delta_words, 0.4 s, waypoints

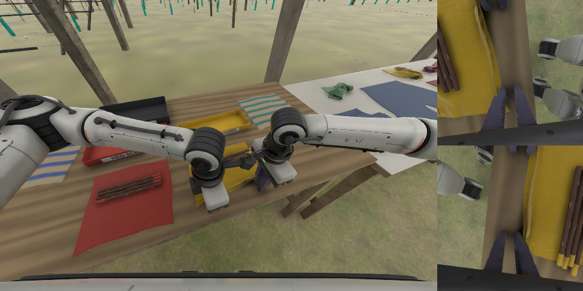R 138 455 225, 0 100 1, -33 -1 94, 18. L -21 454 165, 0 100 1, 34 1 -94, 18. Base. Head 0 49. Camera 471, 0 75 66, 100 0 0

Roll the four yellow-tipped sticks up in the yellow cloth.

R right 7 up 29 away 4 tipaway 0 L left 3 up 29 away 2 tipaway 0 B500500500 E500500
